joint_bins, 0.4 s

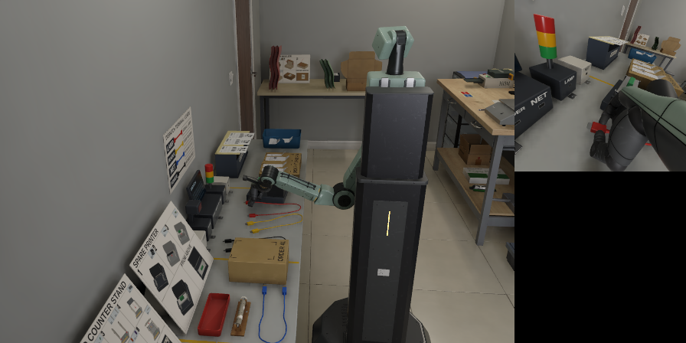R joints -95 19 95 -36 -91 87, 145 611 33, -5 37 -93, 99 12 -1, 4, tips 22 39 128, 24 71 131, 8 54 76, -14 51 68. Torso joints 595. Base. Camera -1764 241 1059, 90 15 -40, 16 -99 -3

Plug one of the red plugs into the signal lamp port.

136 147 134 125 105 118 0 128 128 128 128 128 128 128 128 128 128 128 128 128 128 128 128
